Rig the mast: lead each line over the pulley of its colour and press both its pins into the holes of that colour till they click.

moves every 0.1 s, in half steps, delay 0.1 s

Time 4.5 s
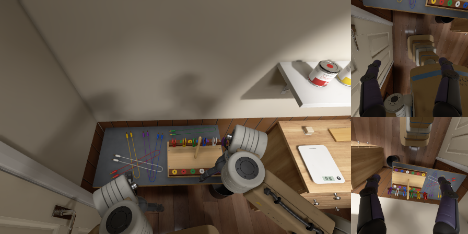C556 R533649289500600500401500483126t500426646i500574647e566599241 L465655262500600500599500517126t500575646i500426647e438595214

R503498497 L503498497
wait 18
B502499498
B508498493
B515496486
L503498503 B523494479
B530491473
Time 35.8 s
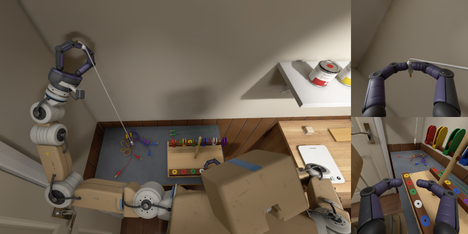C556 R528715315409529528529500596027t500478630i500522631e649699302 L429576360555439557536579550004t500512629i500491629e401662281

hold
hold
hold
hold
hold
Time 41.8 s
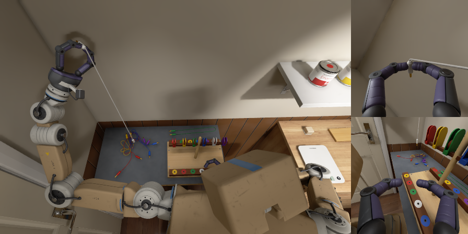C556 R528715315409529528529500596027t500478630i500522631e649699302 L429576360555439557536579550004t500512629i500491629e401662281

hold
hold
hold
hold
hold
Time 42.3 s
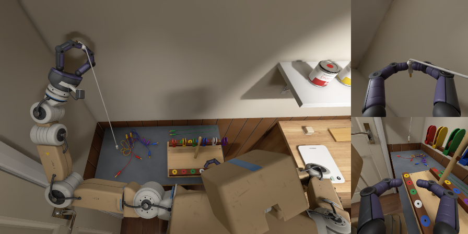C556 R528715315409529528529500596027t500478630i500522631e649699302 L429576360555439557536579550004t500512629i500491629e401662281

hold
hold
hold
hold
hold
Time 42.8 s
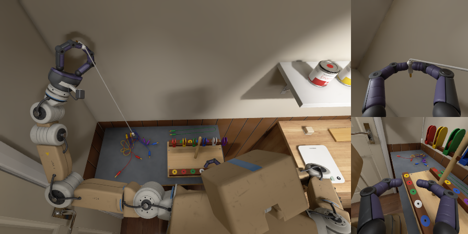C556 R528715315409529528529500596027t500478630i500522631e649699302 L429576360555439557536579550004t500512629i500491629e401662281

hold
hold
hold
hold
hold
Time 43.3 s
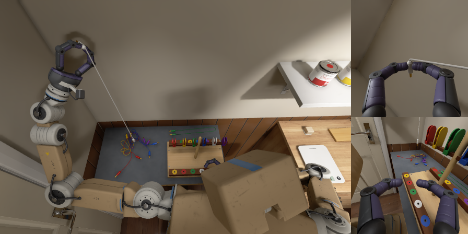C556 R528715315409529528529500596027t500478630i500522631e649699302 L429576360555439557536579550004t500512629i500491629e401662281

hold
hold
hold
hold
hold
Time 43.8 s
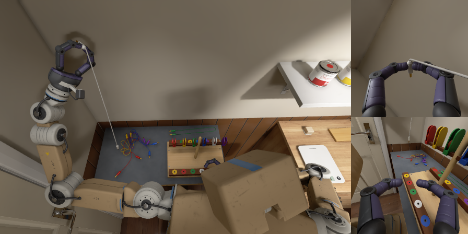C556 R528715315409529528529500596027t500478630i500522631e649699302 L429576360555439557536579550004t500512629i500491629e401662281

hold
L512496492500502504500
L523494485501506509500
L543494474502510516500
L560494463505512521500
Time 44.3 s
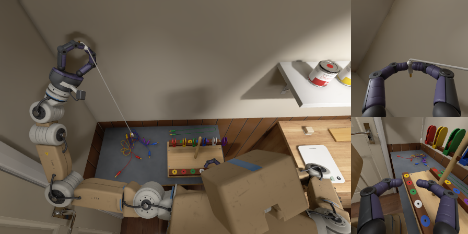C556 R528715315409529528529500596027t500478630i500522631e649699302 L435576357562443553532581550004t500512629i500491629e401661282

L579494454508518529500
L589494449508522533500
L592494448508524533500
L594494447510524534500
L594494447510526534500
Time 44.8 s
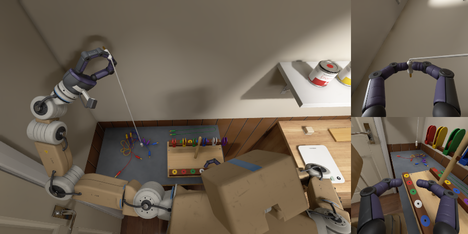C556 R528715315409529528529500596027t500478630i500522631e649699302 L455576345583458537519584551004t500512629i500491629e402656288

L597494446509530536500e518452546
L594492447508532533500e522446543
L596492448506532533500
L595494449505534532500
L596494448505536532500
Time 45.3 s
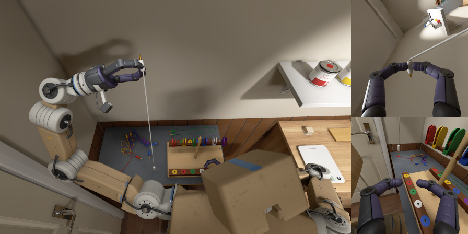C556 R528715315409529528529500596027t500478630i500522631e649699302 L480575332598484510509585553004t500512629i500491629e408642299

L596494448503536529500
L595494449502534527500
L582494455500530522500
L563496465497526518500
L542496476497518512500
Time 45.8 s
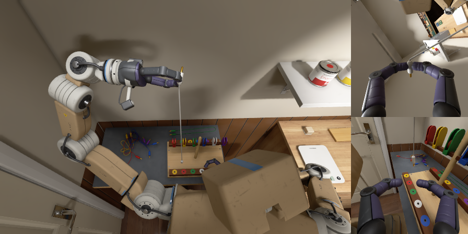C556 R528715315409529528529500596027t500478630i500522631e649700302 L501575320598506481505586551004t500512629i500491629e420628309

L525496486498510506500
L509496493499504502500
hold
L501498496
hold
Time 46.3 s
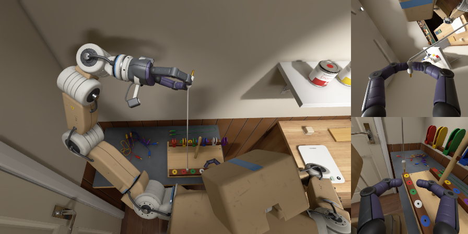C556 R528715315409529528529500596027t500478630i500522631e649700302 L504575319597509477504586550004t500512629i500491629e423626311

hold
hold
hold
hold
hold
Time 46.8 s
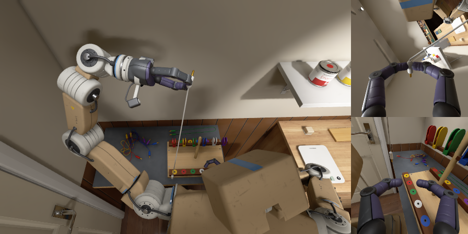C556 R528715315409529528529500596027t500478630i500522631e649700302 L504575319597508477504586550004t500512629i500491629e422626311

hold
hold
hold
hold
hold
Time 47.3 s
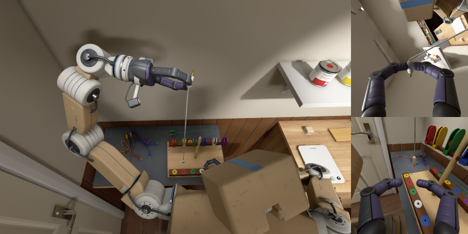C556 R528715315409529528529500596027t500478630i500522631e649700302 L504575319597508477504586550004t500512629i500491629e422626311

hold
hold
hold
hold
hold
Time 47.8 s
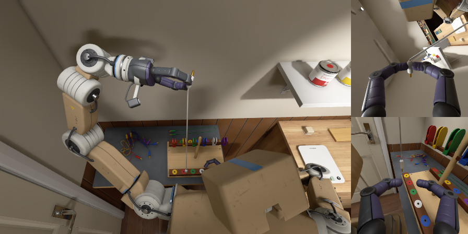C556 R528715315409529528529500596027t500478630i500522631e649700302 L504575319597508477504586550004t500512629i500491629e422626311

hold
hold
hold
hold
hold
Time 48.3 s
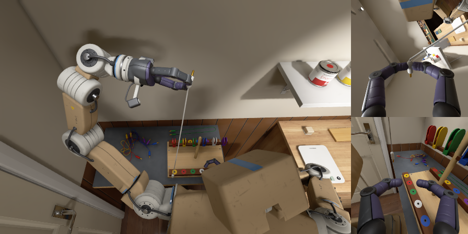C556 R528715315409529528529500596027t500478630i500522631e649700302 L504575319597508477504586550004t500512629i500491629e422626311

hold
hold
hold
hold
hold
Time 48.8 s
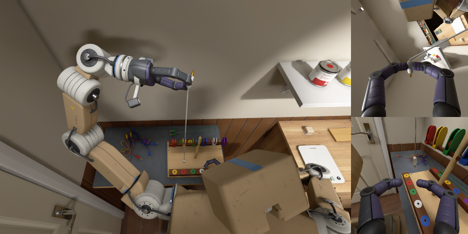C556 R528715315409529528529500596027t500478630i500522631e649700302 L504575319597508477504586550004t500512629i500491629e422626311

hold
hold
hold
hold
hold
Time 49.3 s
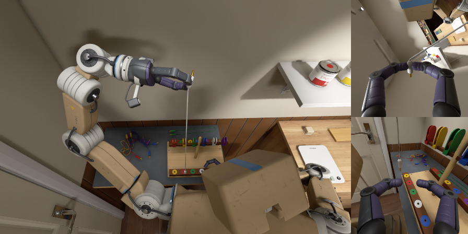C556 R528715315409529528529500596027t500478630i500522631e649700302 L504575319597508477504586550004t500512629i500491629e422626311

hold
hold
hold
hold
R482500497
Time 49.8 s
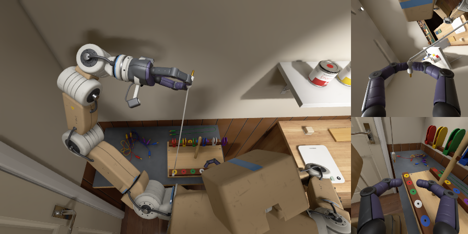C556 R528715315409529528529500596027t500478630i500522631e649700302 L504575319597508477504586550004t500512629i500491629e422626311

R460502497
R442502499
R436502498e433512529
R432502499
R436502498
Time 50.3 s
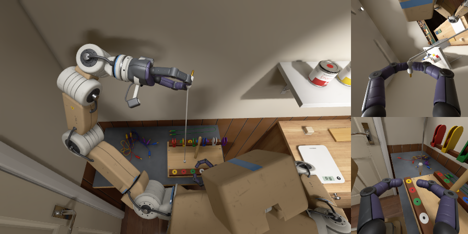C556 R513716315409529528529500596027t500478630i500522631e634703308 L504575319597508477504586550004t500512629i500491629e423626311

R448500496
R463500496
R479500498 Lt500484489i500527477
hold
hold
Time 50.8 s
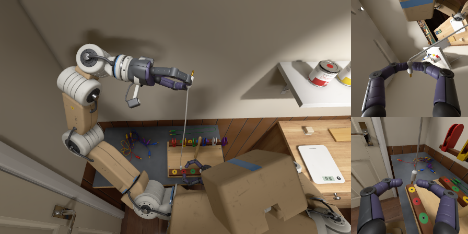C556 R504717315409529528530500596027t500478630i500522631e625706309 L504575319597508477504586550004t500512629i500491629e423626311

hold
hold
hold
hold
hold
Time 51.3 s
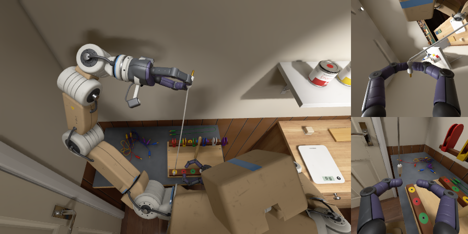C556 R504717315409529528529500596027t500478630i500522631e625706309 L504575319597508477504586550004t500512629i500491629e423626311

R501496496
hold
hold
hold
hold
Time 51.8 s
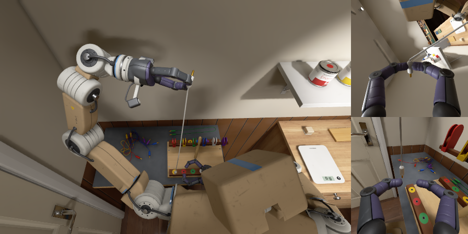C556 R504717315409529528529500596027t500478630i500522631e625706309 L504575319597508477504586550004t500512629i500491629e423626311

hold
hold
hold
hold
hold
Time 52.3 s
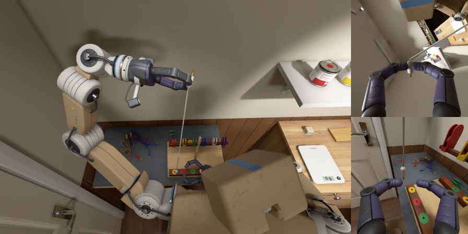C556 R504717315409529528529500596027t500478630i500522631e625706309 L504575319597508477504586550004t500512629i500491629e423626311

hold
hold
hold
hold
hold
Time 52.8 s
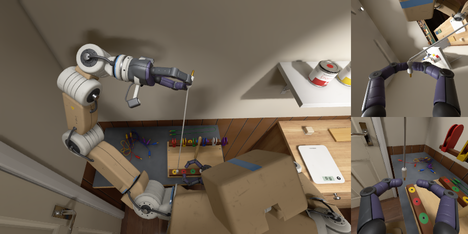C556 R504717315409529528529500596027t500478630i500522631e625706309 L504575319597508477504586550004t500512629i500491629e423626311

hold
hold
hold
hold
hold
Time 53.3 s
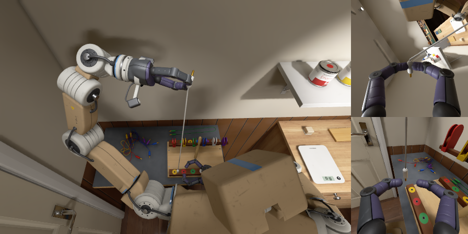C556 R504717315409529528529500596027t500478630i500522631e625706309 L504575319597508477504586550004t500512629i500491629e423626311

hold
hold
hold
hold
hold
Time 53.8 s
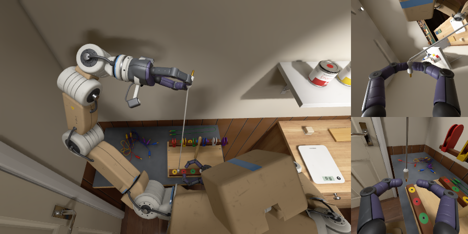C556 R504717315409529528529500596027t500478630i500522631e625706309 L504575319597508477504586550004t500512629i500491629e423626311

hold
hold
hold
hold
hold
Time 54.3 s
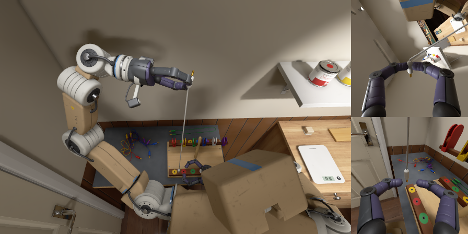C556 R504717315409529528529500596027t500478630i500522631e625706309 L504575319597508477504586550004t500512629i500491629e423626311

hold
hold
hold
hold
hold
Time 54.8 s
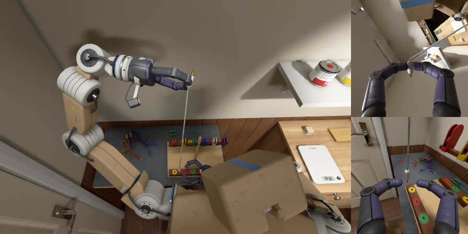C556 R504717315409529528529500596027t500478630i500522631e625706309 L504575319597508477504586550004t500512629i500491629e423626311

hold
R487498499
R471498502500502500500
R467498502
R472496500e469494507
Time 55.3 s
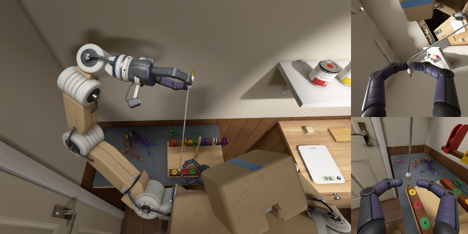C556 R500717316409529529530500595027t500478630i500522631e620706309 L504575319597508477504586550004t500512629i500491629e423626311

R486496499
hold
hold
hold
hold
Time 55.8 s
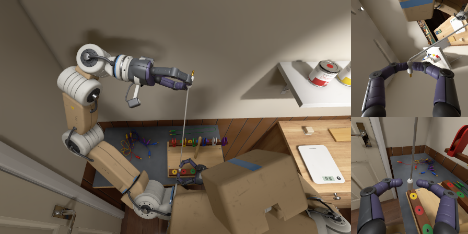C556 R498717316409529529530500595027t500478630i500522631e618705310 L504575319597509477504586550004t500512629i500491629e423626311

hold
hold
R504498500t500503500i500495500
R507496503
Rt500503500i500495500
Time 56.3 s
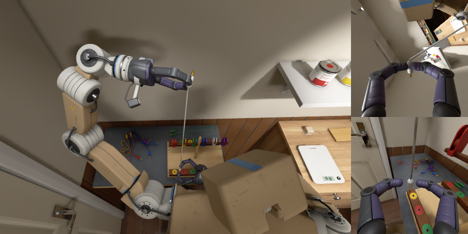C556 R498717316409529529530500595022t500480630i500518631e618705310 L504575319597508477505586550004t500512629i500491629e423626311

Rt500503500i500495500
Rt500503500i500495500
Rt500503500i500495500
Rt500504500i500495500
Rt500504500i500495500
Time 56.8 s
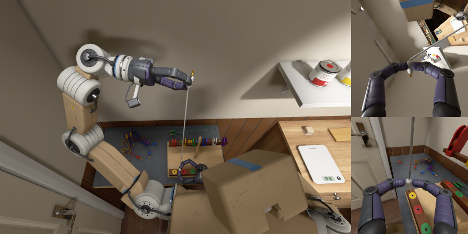C556 R498717317409529529530500595011t500484630i500511631e619705310 L504575319597508477504586550004t500512629i500491629e423626311

Rt500501500i500498500
Rt500506496i500489493
Rt500513491i500479484
Rt500518487i500473477
Ri500474479
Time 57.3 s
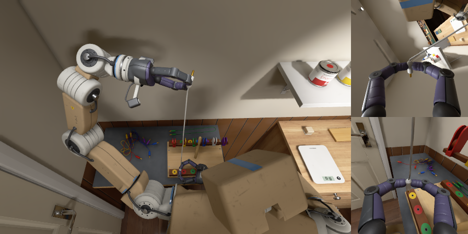C556 R498717317409529529530500595005t500487629i500509629e618705310 L504575319597508477504586550004t500512629i500491629e423626311

Rt500518488i500473480
L506500496
L513514501500490500500
R505500498 L522530504500480500500
R521504502500502500500 L537546510499470502500e472528485
